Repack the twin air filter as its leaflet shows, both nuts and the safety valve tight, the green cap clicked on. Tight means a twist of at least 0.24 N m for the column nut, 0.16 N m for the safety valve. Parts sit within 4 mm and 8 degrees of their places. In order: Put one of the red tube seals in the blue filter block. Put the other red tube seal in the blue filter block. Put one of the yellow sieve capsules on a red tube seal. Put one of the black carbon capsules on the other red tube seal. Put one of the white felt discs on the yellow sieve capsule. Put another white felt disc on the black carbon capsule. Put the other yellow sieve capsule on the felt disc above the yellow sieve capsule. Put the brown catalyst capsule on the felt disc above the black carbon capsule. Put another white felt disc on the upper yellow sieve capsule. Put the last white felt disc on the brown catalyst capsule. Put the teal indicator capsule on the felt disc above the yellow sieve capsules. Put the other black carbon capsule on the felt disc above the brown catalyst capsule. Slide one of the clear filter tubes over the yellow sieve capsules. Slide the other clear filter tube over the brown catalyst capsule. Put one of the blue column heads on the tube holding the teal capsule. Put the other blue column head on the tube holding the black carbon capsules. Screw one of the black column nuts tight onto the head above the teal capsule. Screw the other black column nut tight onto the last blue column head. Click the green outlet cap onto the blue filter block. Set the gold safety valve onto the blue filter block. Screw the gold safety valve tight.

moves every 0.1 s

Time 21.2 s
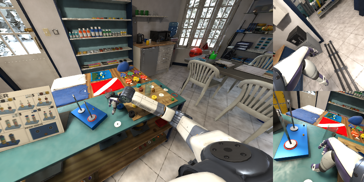C537 R458624366465592482453499588042t515508624i515586626m506544574r490540566l479539560e562609330 L333565157500600500582500558096t515512623i521394624m504394625r487393622l472396602e419550131 E472537

R552501521499504500500
R552501521500505500500
R552500520500505500500
R552501520500504500500
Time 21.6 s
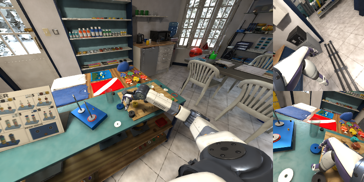C537 R480625374463592484459500591042t515508624i515586626m506544574r490540566l479539560e580605326 L333565157500600500582500558096t515512623i521394624m504394625r487393622l472396602e419550131 E472537

R551501520500504500500
R552501521500505500500
R553501521500505500500e537477487
R553501521499505500500
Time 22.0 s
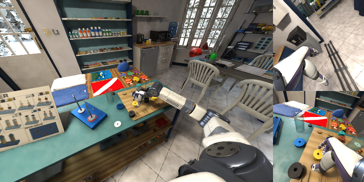C537 R498625382462592486464499593042t515508624i515586626m506544574r490540566l479539560e596598321 L333565157500600500581500558096t515512623i521394624m504394625r487393622l472396602e419550131 E472537

R553500520499505501500
R552501520500505501500
R552501520500505500500
R552501521500505500500
